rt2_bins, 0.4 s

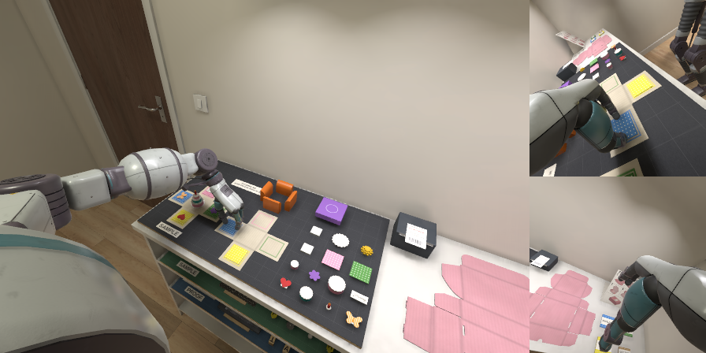R 631 -441 534, 0 0 -100, 100 0 0, 119, tips 21 -14 152, 30 130 154, 6 130 155. L 542 546 35, 0 0 -100, -17 98 0, 19, tips 21 -31 153, 23 -85 155, 9 -55 80. Base. Head 39 37. Camera 141 55 723, 62 51 -60, 63 -77 0

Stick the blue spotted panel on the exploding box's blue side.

0 128 128 128 128 128 128 0 128 128 128 128 128 128 128 128 128 128 128 129 128 128 128 198 128 136 129 127 120 128 128 128 133 128 128 128 128 128
